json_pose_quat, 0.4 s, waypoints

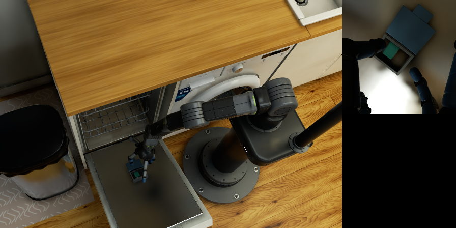R 512 -104 355, 33 25 -91, -92 29 -26, 59, tips 0 -38 147, 112 0 131, 0 38 146, -111 0 132. Camera 798 360 2298, -26 -31 -91, -91 39 13
{"arm": {"position": [0.512, -0.104, 0.355], "rotation": [0.213, -0.598, 0.773, -0.003], "gripper": 0.059, "thumb": [0.000, -0.038, 0.147], "index": [0.112, 0.000, 0.131], "middle": [0.000, 0.038, 0.146], "ring": [-0.111, 0.000, 0.132]}}

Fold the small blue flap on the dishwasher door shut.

{"arm": {"position": [0.496, -0.138, 0.333], "rotation": [0.214, -0.430, 0.874, -0.074], "thumb": [0.000, -0.037, 0.147], "index": [0.115, 0.000, 0.129], "middle": [0.000, 0.038, 0.147], "ring": [-0.114, 0.000, 0.129]}}
